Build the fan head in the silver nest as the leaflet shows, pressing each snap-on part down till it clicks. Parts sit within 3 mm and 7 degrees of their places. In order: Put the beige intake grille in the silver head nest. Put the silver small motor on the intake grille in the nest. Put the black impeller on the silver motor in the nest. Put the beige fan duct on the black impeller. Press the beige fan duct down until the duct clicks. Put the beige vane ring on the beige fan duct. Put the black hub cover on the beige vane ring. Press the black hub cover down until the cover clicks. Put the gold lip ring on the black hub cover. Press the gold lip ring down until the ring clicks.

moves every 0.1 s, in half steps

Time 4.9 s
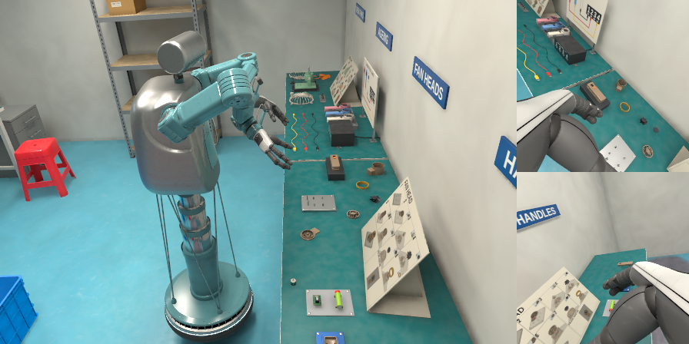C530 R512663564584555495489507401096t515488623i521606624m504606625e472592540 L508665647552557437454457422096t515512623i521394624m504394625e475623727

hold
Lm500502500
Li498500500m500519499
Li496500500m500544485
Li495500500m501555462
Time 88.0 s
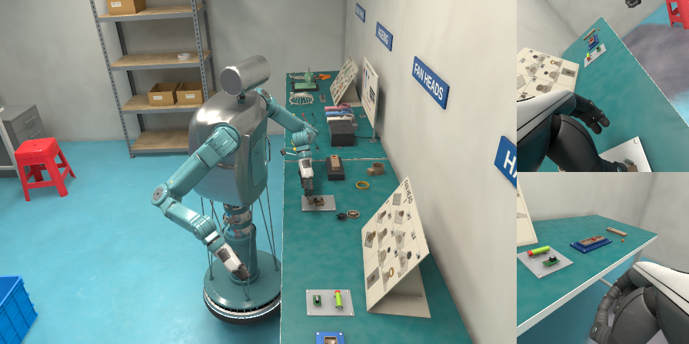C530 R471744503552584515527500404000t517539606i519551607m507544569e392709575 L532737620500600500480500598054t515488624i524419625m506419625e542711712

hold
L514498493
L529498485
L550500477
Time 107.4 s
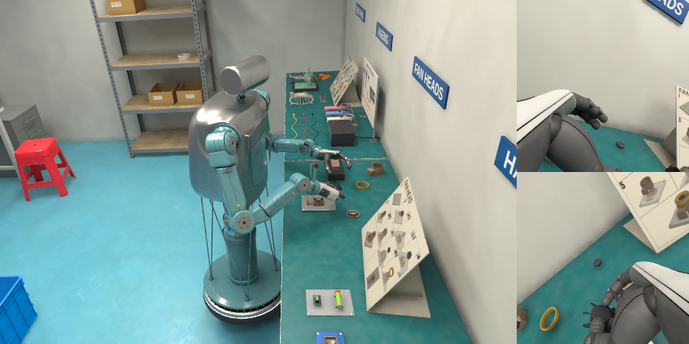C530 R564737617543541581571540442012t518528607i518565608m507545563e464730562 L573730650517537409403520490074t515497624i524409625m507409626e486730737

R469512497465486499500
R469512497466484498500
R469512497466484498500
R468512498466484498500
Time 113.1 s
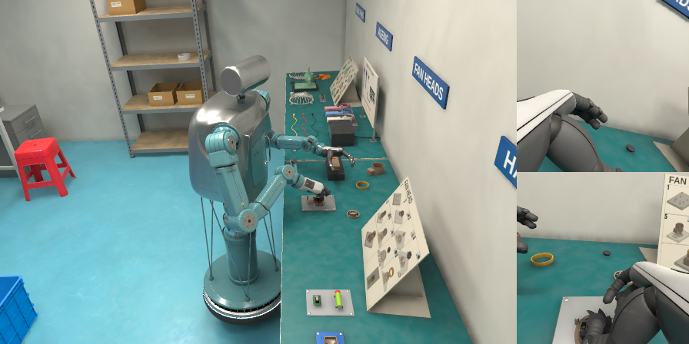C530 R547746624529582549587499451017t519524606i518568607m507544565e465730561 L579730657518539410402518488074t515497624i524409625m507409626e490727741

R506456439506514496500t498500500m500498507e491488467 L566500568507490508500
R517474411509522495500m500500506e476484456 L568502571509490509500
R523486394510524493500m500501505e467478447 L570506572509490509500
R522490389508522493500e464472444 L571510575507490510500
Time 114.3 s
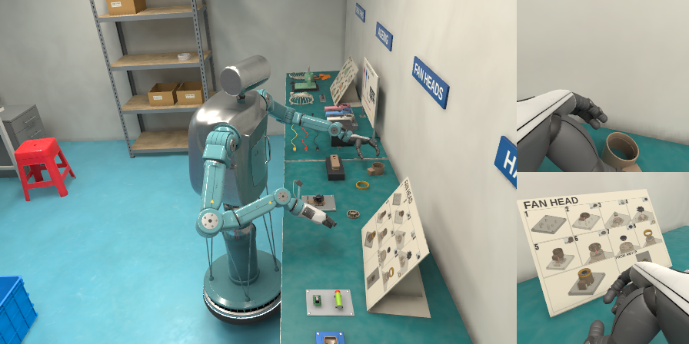C530 R548735558561568541556499417017t517524606i517569607m507544574e438709532 L622742701526557422405502470074t515497624i524409625m507409626e519704757

R461480394504522491500e436438471 L540526543504494506500
R456476396505522489500e436436477 L527516528503496503500
R451476400507524490500e436440486 L512510512
R450474404507526490500 L504502506502498501500
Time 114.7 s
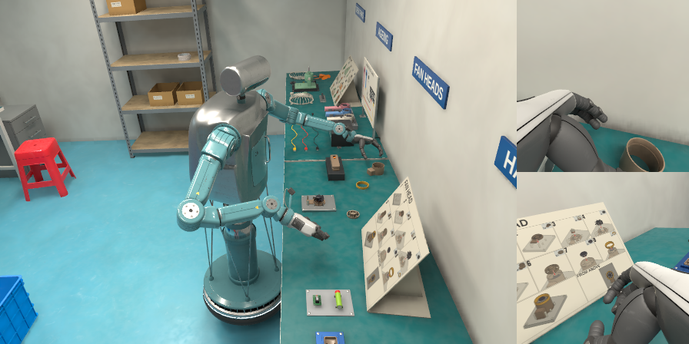C530 R539730536572561533542500409017t517524606i517569607m507544574e425695526 L627745707526558423405500468074t515497624i524409625m507409626e523703755

R443472408505528489500 L501500503
R441474409504528486500
R447480410503528488500
R457490412503528488500e463516533
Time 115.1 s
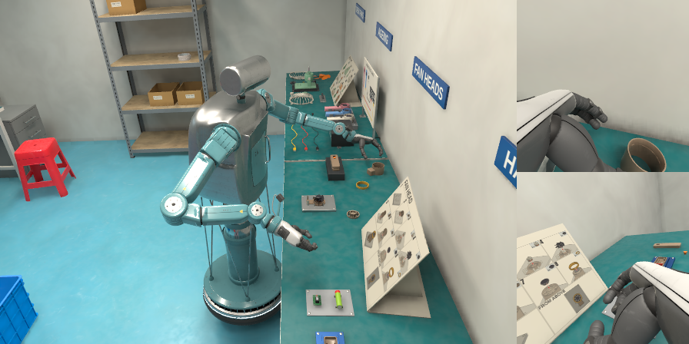C530 R528724516582553520524500403017t517524606i517569607m507544574e411692532 L627745707526559423405500467074t515497624i524409625m507409626e524703755

R473498430502522492500
R486502454501514494500
R495502478
hold
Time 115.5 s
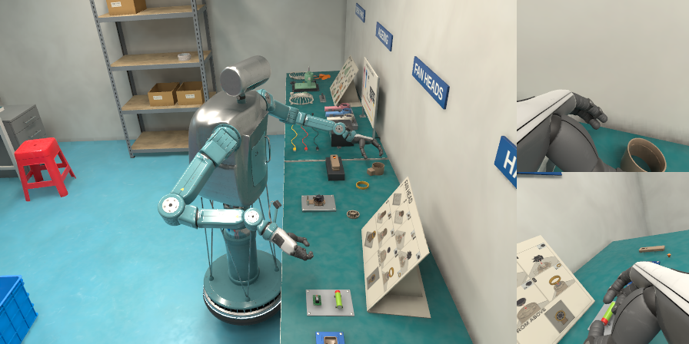C530 R525724508586550514516500401017t517524606i517569607m507544574e408695535 L627745707526559423406500467074t515497624i524409625m507409626e524703755

hold
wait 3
L500502500
hold
hold
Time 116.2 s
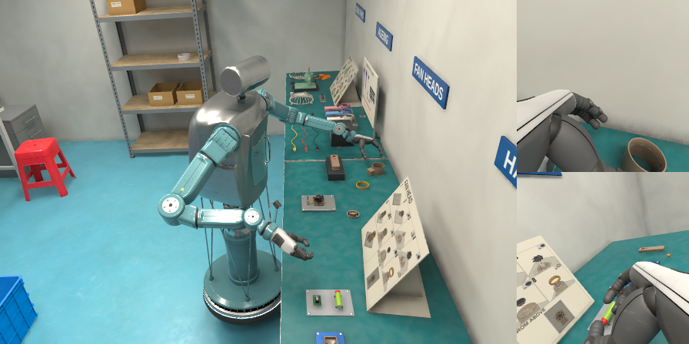C530 R525724508586550513515500401017t517524606i517569607m507544574e408695535 L627745707526559424405500467074t515497624i524409625m507409626e524703755

hold
Lt500501500m500501500
Lt500504500i498495500m499513497
Lt500509500i495490500m498535482
Lt500512499i493488498m499541463
Lt500511499i493491498m501531455
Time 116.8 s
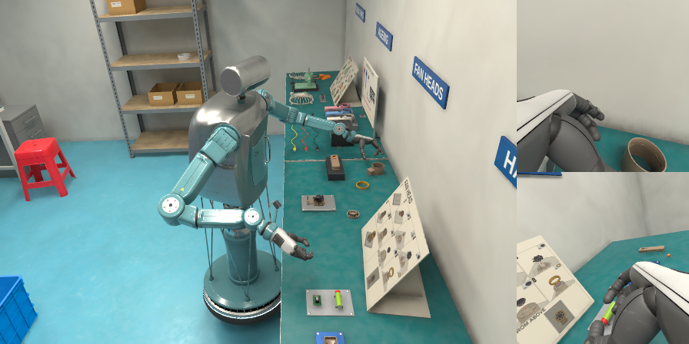C530 R525724508586550513515500401017t517524606i517569607m507544574e408695535 L627745707526559424405500467071t515504624i521401626m505435615e524703755

hold
hold
Lm500501495
hold
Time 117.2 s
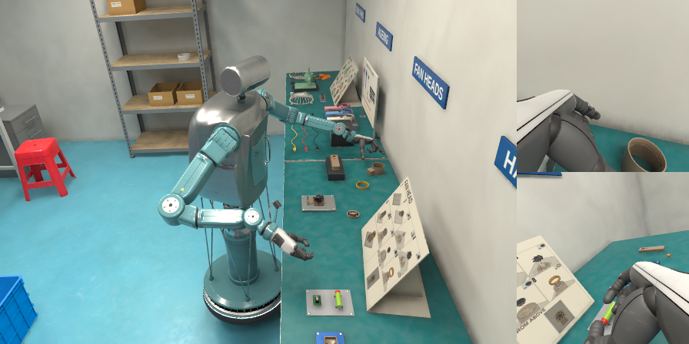C530 R525724508586550513515500401017t517524606i517569607m507544574e408695535 L627745707526559424406500467072t515512623i515394624m506456576e524703755

L501500494t500490502i500505502
L503500484500498500500i500511502
L504502471500496500500t500492501i500511501
L503504464500496500500t500496500i500505500
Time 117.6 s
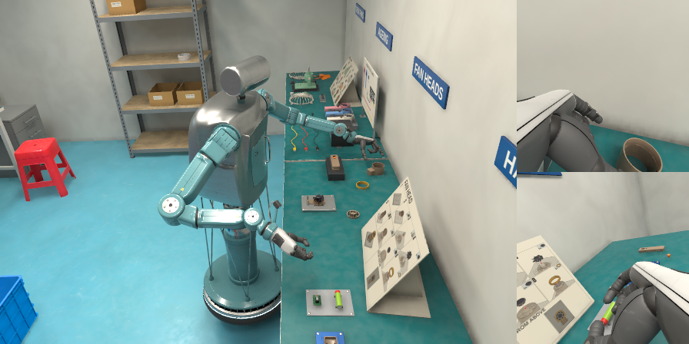C530 R525724508586550513515500401017t517524606i517569607m507544574e408695535 L628745705527559424406500466060t515504625i515403626m506456574e524704754

L504504462501496498500t500497500i500504500
L504504462501496498500t500496500
L503504464500496500500t499500500i500501500
L504506467500496500500t500496500i500505500m500500499
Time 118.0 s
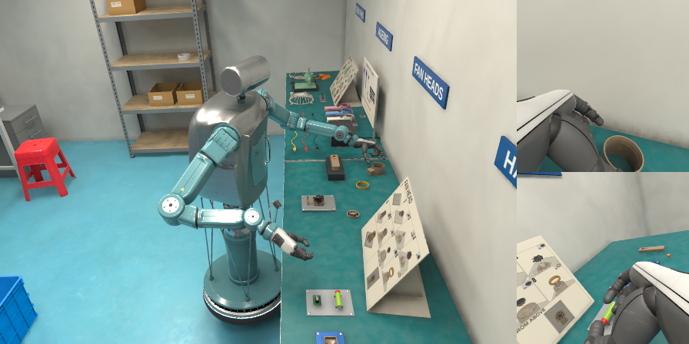C530 R525724508586550513515500401017t517524606i517569607m507544574e408695535 L629746696530559425407500463053t515500625i515408626m506456574e524710748

L504512471t500499500i500501500m500501500
L503514479500498500500t500498500i500502500
L502516486i500498500m500500501
L502516490i500499500
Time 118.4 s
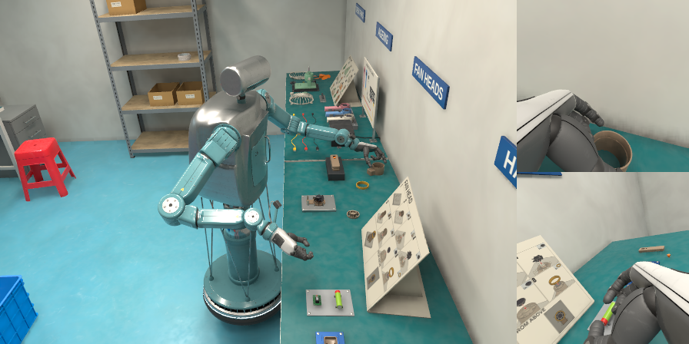C530 R525724508586550513515500401017t517524606i517569607m507544574e409695535 L630749691531559425408500462050t515498625i515410626m506457574e525713743

L503514495
hold
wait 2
Lt500497500i500504500
hold
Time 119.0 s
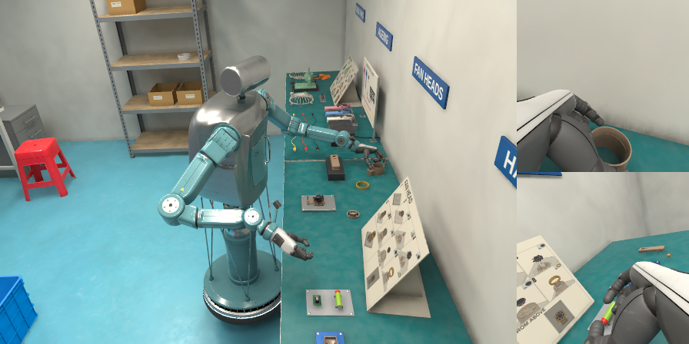C530 R525724508586550513515500401017t517524606i517569607m507544574e408695535 L630751690531559425407500462050t515498625i515410626m506456575e525714742

Lt500497500i500504500
Lt500496500i500504500
Li500504500
Lt500497500i500504500
Lt500497500i500504500
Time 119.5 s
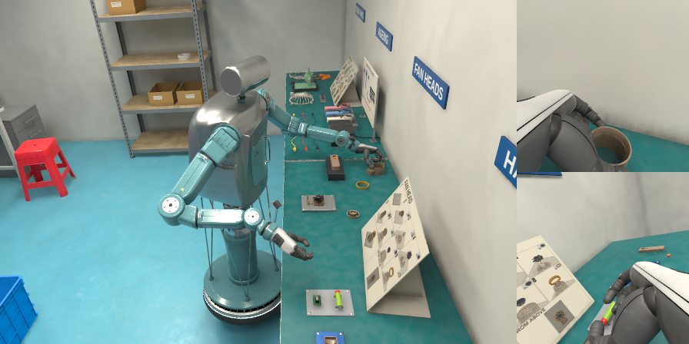C530 R525724508586550513515500401017t517524606i517569607m507544574e408695535 L630751690531559425407500462041t516493625i515417626m506456575e525714742

Lt500497500i500505500
Lt500497500
Lt499501500i500499500
Lt500492500i501509499m500500498
Lt501481498i502519497m500500497
Lt501473496i502527495m500500497
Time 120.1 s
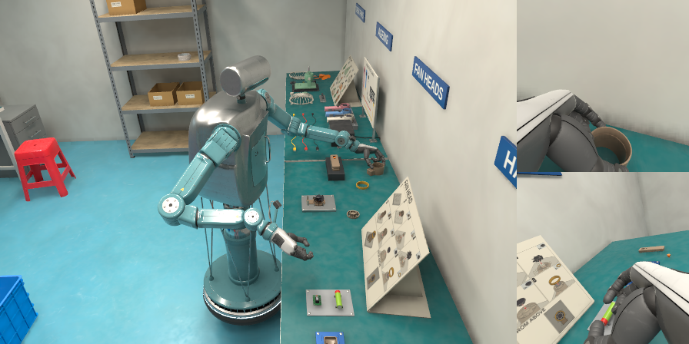C530 R525724508586550513515500401017t517524606i517569607m507544574e408695535 L630751690531559425407500462037t516490625i516421625m506456573e525714742

Li502525495m500500497
Lt501472495i502527494m500500497
Lm500500497
Lm500500497
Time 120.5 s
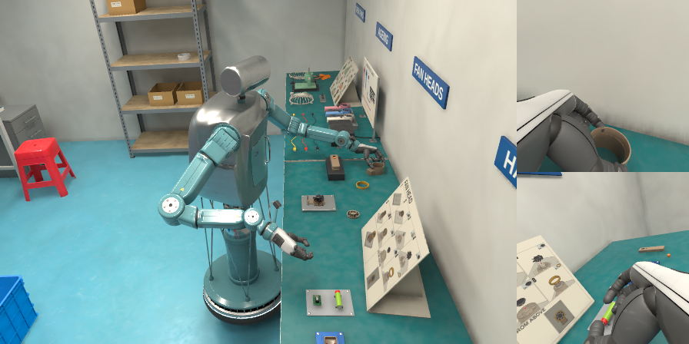C530 R525724508586550513515500401017t517524606i517569607m507544574e408695535 L630751690531559425407500462036t516489625i514421625m506456569e525714742

hold
Lt501473495m500500497
L500494500
L500480500m500500497
L494464495500502500500
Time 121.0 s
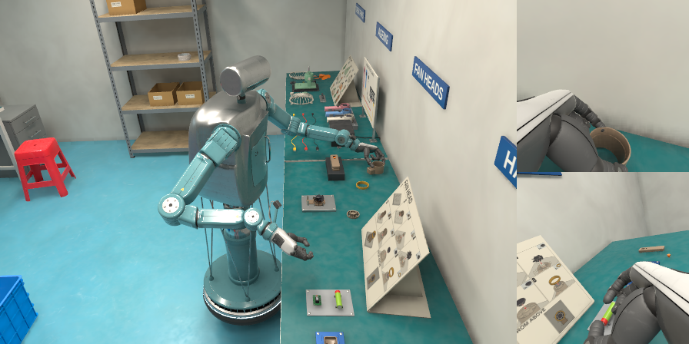C530 R525724508586550513515500401017t517524606i517569607m507544574e408695535 L630748690531559425407500462036t515489624i514421625m506456565e525714743

L481452485500504500500m500499498e492490518
L461448469500508500500
L441454451500512500500
L426466437500516500500
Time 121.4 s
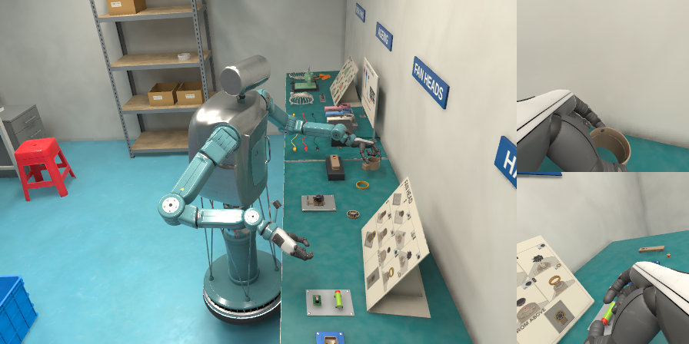C530 R525724508586550513515500401017t517524606i517569607m507544574e409695535 L620738682526559424405500468036t515489624i514421625m506455563e521713746

L419474432500518500500
L417480431500520500500
L415484430500520500500
L415488430500520500500
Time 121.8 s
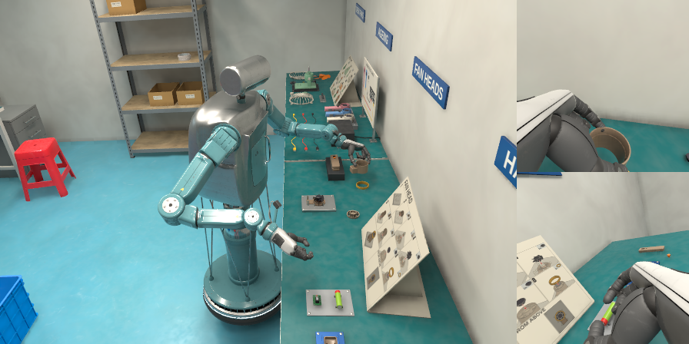C530 R525724508586550513515500401017t517524606i517569607m507544574e409695535 L602734668516559421402501481036t515489624i514421625m506455563e515716747

L416492428498520499500
L416496428497520501500e485512495
L416502428499520502500e486514491
L419504432500520500500
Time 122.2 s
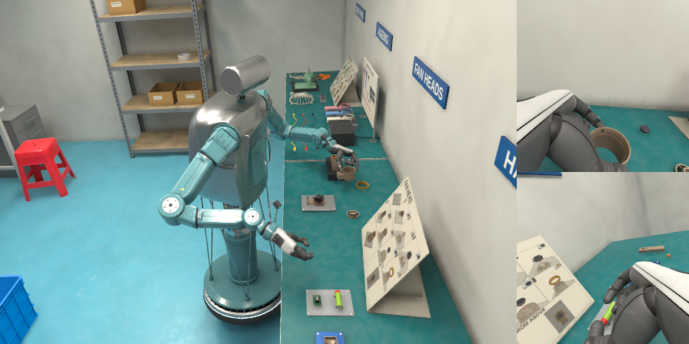C530 R525724508586550513515500401017t517524606i517569607m507544574e409695535 L584734653504559419400500495036t515489624i514421625m506455563e511719746

L422508435500518500500
L435510446500516500500
L456510462500512500500
L474506479
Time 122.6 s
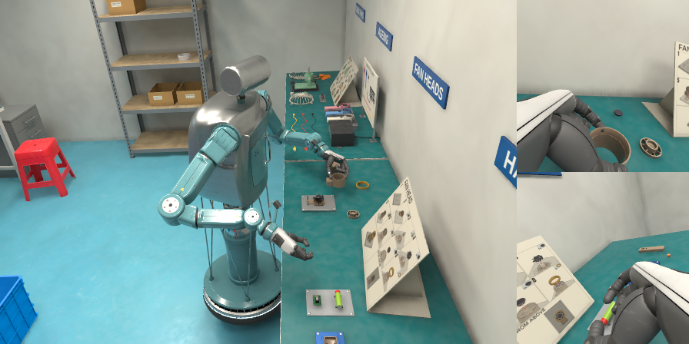C530 R525724508586550513515500401017t517524606i517569607m507544574e408695535 L571736643497559419400501505036t515489624i514421625m506455563e508723742

hold
L496500498499502502500
L500500500
hold
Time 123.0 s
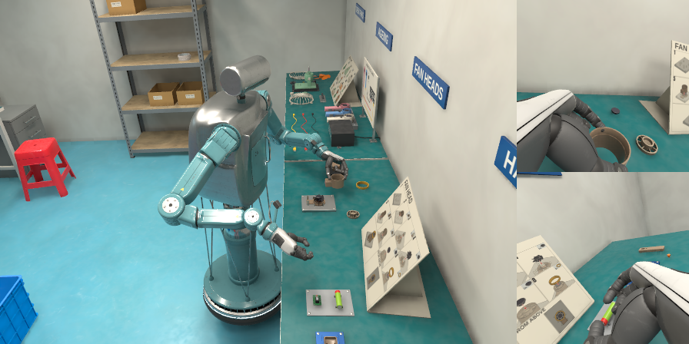C530 R525724508586550513515500401017t517524606i517569607m507544574e408695535 L571736642495559419400500506036t515489624i514421625m506455563e507724741

hold
B496499499
B484496497
Lt500473495i504528494m500500499 B470492495
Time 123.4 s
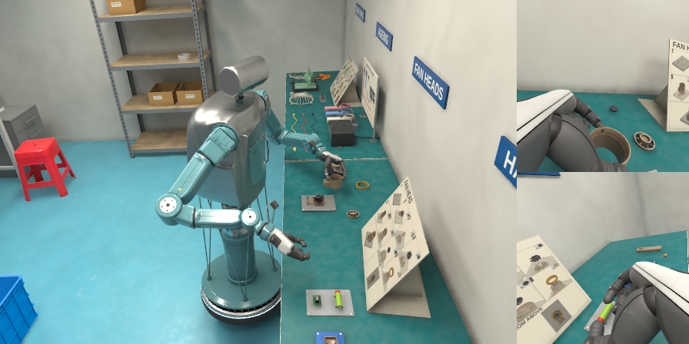C530 R521725507586550513515500401017t517524606i517569607m507544574e405695536 L567736642495559419400500506036t515489624i514421625m506455563e505724741

R494498499 B463490494
B467491495
B481495497
hold
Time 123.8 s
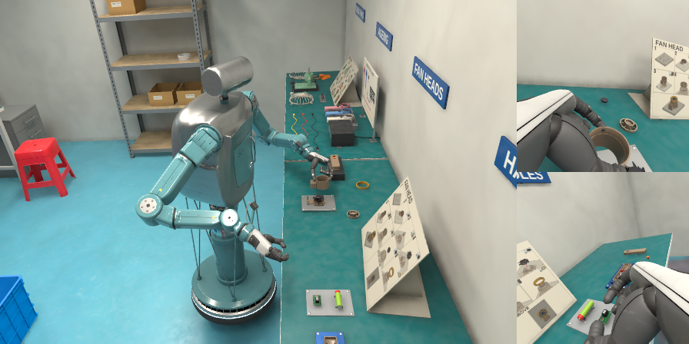C530 R505724507586549512514500401017t517524606i517569607m507544574e390695537 L553736641494559419400501508036t513489624i516421625m506455562e492724741

hold
hold
Lt503473496
hold
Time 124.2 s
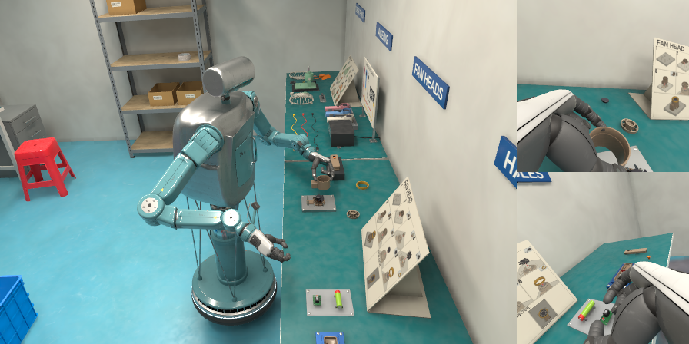C530 R506724507586550512514500401017t517524606i517569607m507544574e391695537 L554736641494559419400500508036t513489624i516421625m506455562e493724741

hold
hold
Lt504472495i502527494
hold
hold
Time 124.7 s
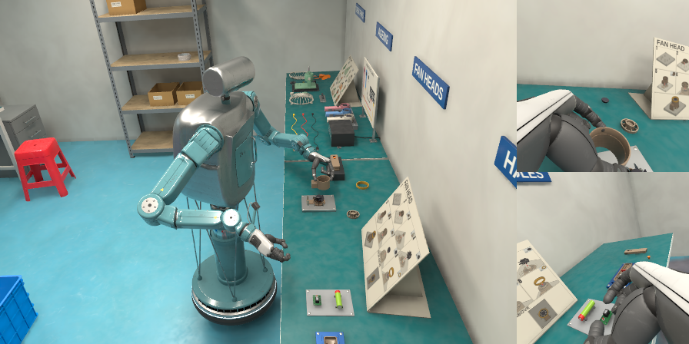C530 R506724507586550512514500401017t517524606i517569607m507544574e390695537 L554736641494559419400500508036t514489624i515421625m506455562e493724741

L494500489
L488500474499500502500
L482498463
L479500455501500503500
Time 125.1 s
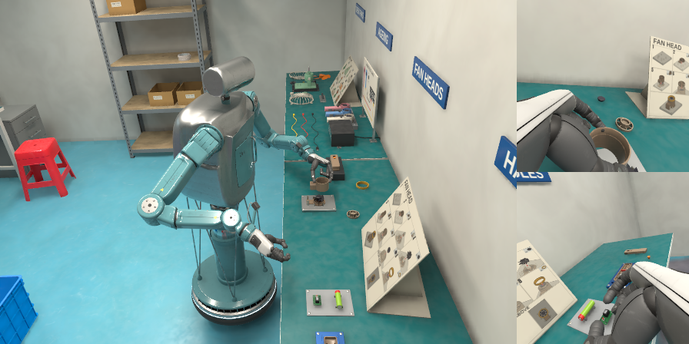C530 R506724507586550512513500401017t517524606i517569607m507544574e390695537 L552736636493558419400499508036t515489624i515421625m506455562e492726737

L478500452501500503500
L479504455500500504500
L484512468
L490518484
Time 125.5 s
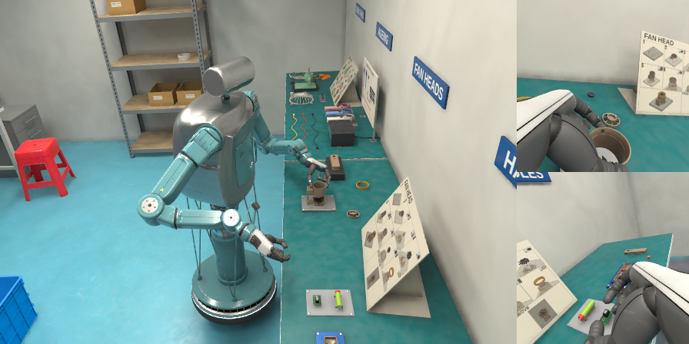C530 R506724507586550512513500401017t517524606i517569607m507544574e390695537 L548737627492559419400497508036t516489624i515421625m506455562e491730728

L496520494
L498520499
L500520500
L500520500
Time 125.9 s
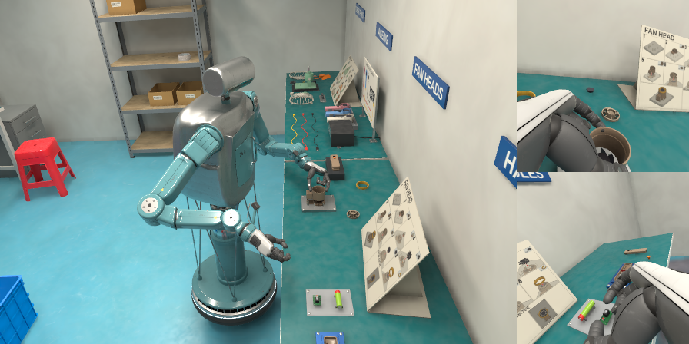C530 R506724507586550512514500401017t517524606i517569607m507544574e390695537 L547741627492559419400497507036t516489624i514421625m506455562e489731728

L500520500
L500520500
L500518500
L500518500
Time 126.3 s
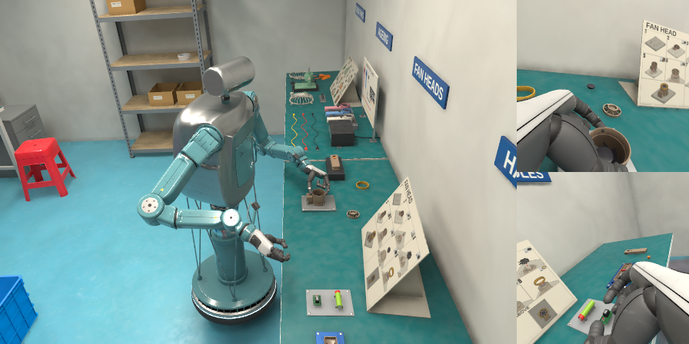C530 R506724507586550512514500401017t517524606i517569607m507544574e390695537 L547745626492558419400497508036t516489624i514421625m506455562e488731728

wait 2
Lt500479497i502520496
Lt500493500i501507500
Lt500501500i500499500
Lt500501500i500499500
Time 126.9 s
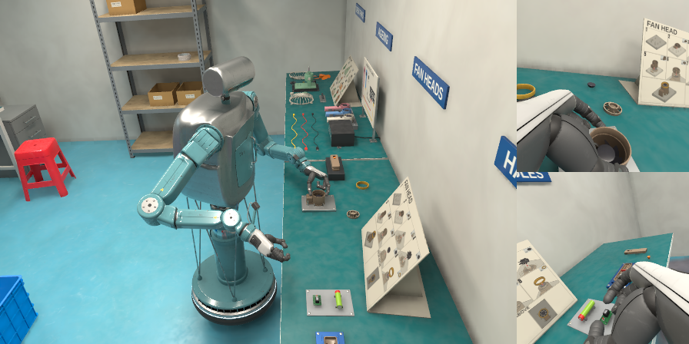C530 R506724507586550512514500401017t517524606i517569607m507544574e390695537 L547746627492558419400497508038t516491624i515420625m506455562e487732728

Lt500501500i500498500
Lt500502500i500498500
Lt500503500i500496500
Lt500503500
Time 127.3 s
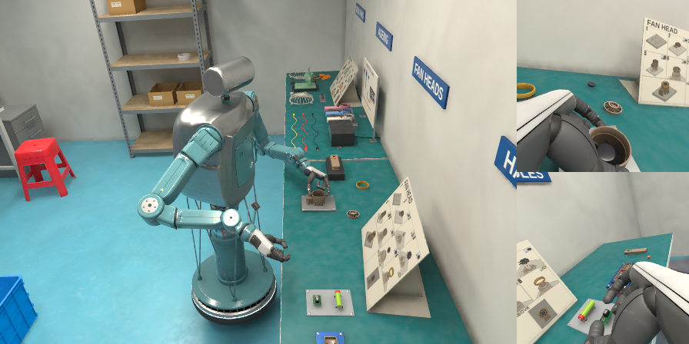C530 R506724507586550512514500401017t517524606i517569607m507544574e390695537 L547747627492559419400497508042t516493624i515417625m506455562e487732728

Lt500501500i500497500m500501503
L500498500t499498500m500501507
Lm500502507
L499492502m500500506
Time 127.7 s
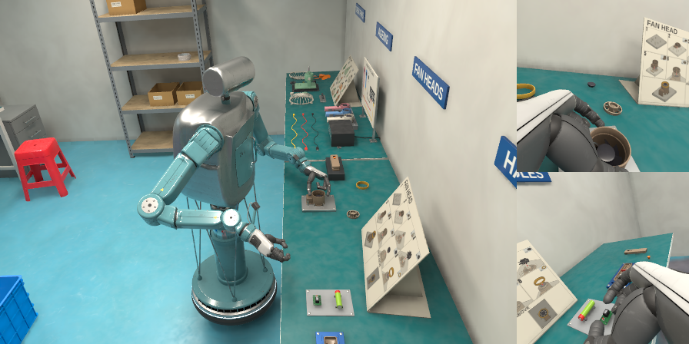C530 R506724507586550512514500401017t517524606i517569607m507544574e390695537 L547747627492558419400497508043t515494624i515415625m506457567e487732728

L498486504t500498500i500503500m500500506
L498480504t500493500i500508500
L498478504t500499500i500502500
L499484502t500493500i501507500m500499500
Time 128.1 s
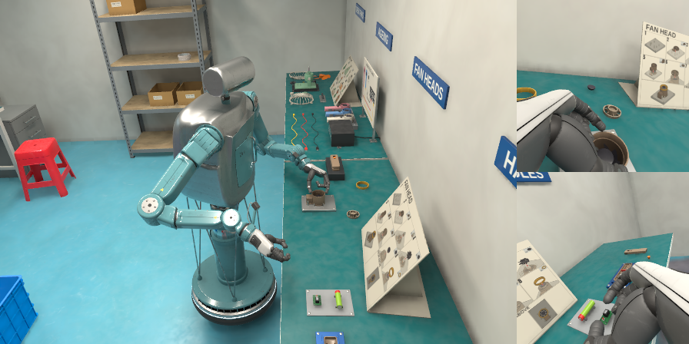C530 R506724507586550512514500401017t517524606i517569607m507544574e390695537 L547743627492558419400497507036t515490624i515419625m506457574e488731728

L502496501t500499500i500502500
Lt500497500i500505500
L500504500t500497500m500500501
Lt500496500
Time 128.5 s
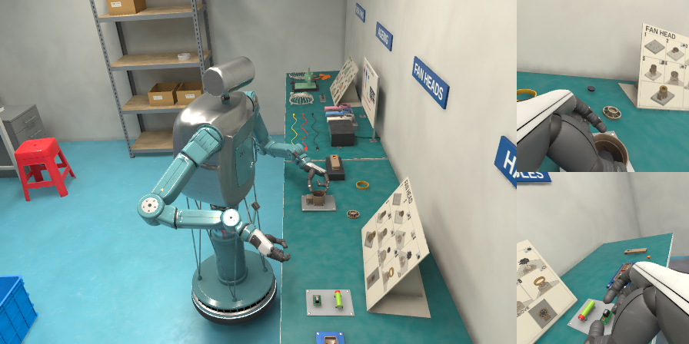C530 R506724507586550512514500401017t517524606i517569607m507544574e390695537 L547742627492558419400497507031t515486625i515424625m506456574e488731728

L498504499t500496500
L500508500t501493499i501508499m500500499e500498504
L499514502t501485498i502516497m500500497e500498504
L501518503t500499500i500499500m501500500e497500503
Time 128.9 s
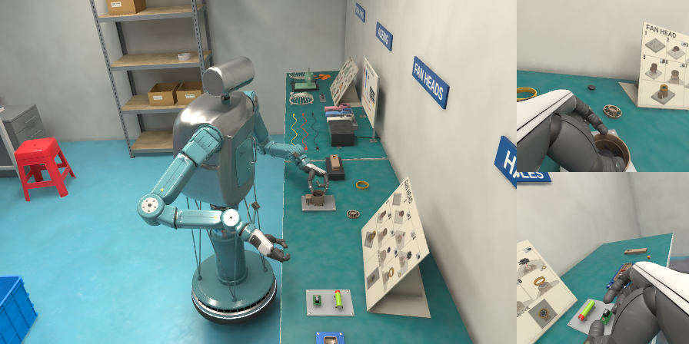C530 R506724507586550512514500401017t517524606i517569607m507544574e390695537 L547744627492558419400497507020t516478624i516429625m506456573e488731729

L497522501t499504501i499495501m500500501e493502501
L496524500i498493501e493502501
L497528501i498494500e495502502
L497528501t499505500i497494500e496502500
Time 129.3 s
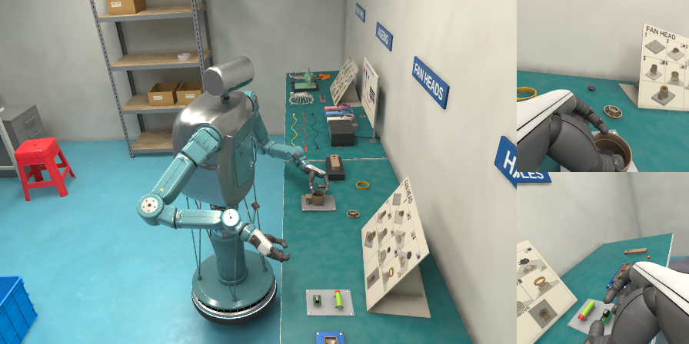C530 R506724507586550512514500401017t517524606i517569607m507544574e390695537 L548745628493557418400499508021t516478624i517428625m506456574e487731729

L496524500t499506500i497492500e496502498
L496512500t498511500i496488501e499502497
L496500498t497513500i495487501e503500497
L496492498t497515500i494486500e506500496
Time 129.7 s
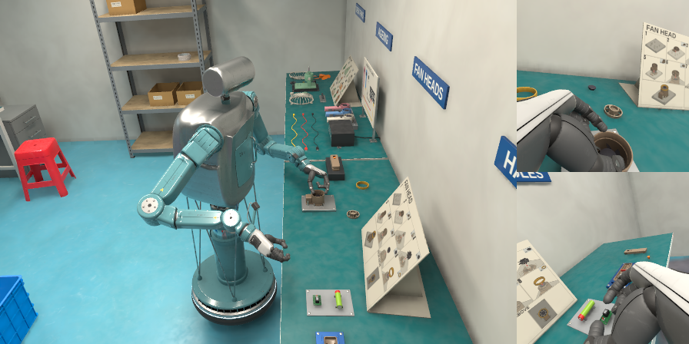C530 R506724507586550512513500401017t517524606i517569607m507544574e390695537 L547745628493558419400499507024t516479624i516424625m506456574e487731729

L497482497t498510500i499497500e506498496
L498486499i502504500e503500497
Lt500499500i502506500e503500499
Lt501496500i502505500
